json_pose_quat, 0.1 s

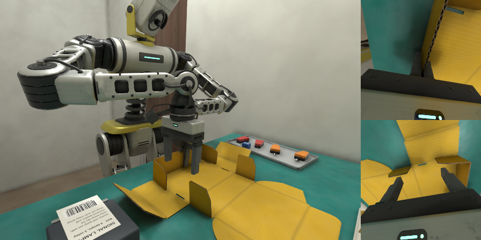R 424 -131 911, 0 0 -100, -100 -2 0, 90. L 297 15 821, -3 0 -100, 100 2 -3, 3. Base. Camera 752 -455 1129, -70 68 -22, 69 72 3
{"right": {"position": [0.424, -0.131, 0.911], "rotation": [0.000, -0.715, 0.699, -0.001], "gripper": 0.090}, "left": {"position": [0.297, 0.015, 0.821], "rotation": [0.011, -0.701, -0.713, 0.009], "gripper": 0.003}, "base": [0.000, 0.000, 0.000]}

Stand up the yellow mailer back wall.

{"right": {"position": [0.473, -0.129, 0.908]}, "left": {"position": [0.295, 0.015, 0.804], "rotation": [0.017, -0.704, -0.710, 0.015], "gripper": 0.000}}
